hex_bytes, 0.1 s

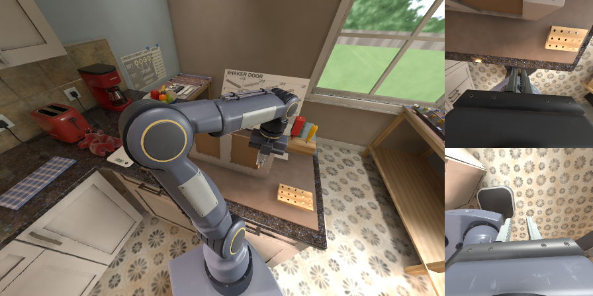R 348 469 -285, -1 100 0, 42 0 -91, 32. L 140 415 347, -5 100 -5, 94 3 -35, 6. Base. Head 65 45. Camera 1594, 0 70 71, 100 0 0

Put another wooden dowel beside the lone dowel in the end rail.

800800800800800800B4C8036F177A800800800FF0800800800800800
